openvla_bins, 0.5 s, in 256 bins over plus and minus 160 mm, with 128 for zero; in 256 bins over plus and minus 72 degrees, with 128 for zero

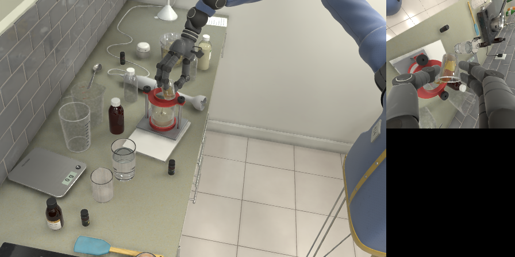R -86 -155 1507, -39 92 4, -58 -21 -79, 39, tips 0 -34 176, 15 26 178, -15 29 178. Base. Camera 2022, 8 -75 -66

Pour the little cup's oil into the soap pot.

126 128 134 105 131 121 41 128 128 128 128 128 128 128 128 128 128 128 128
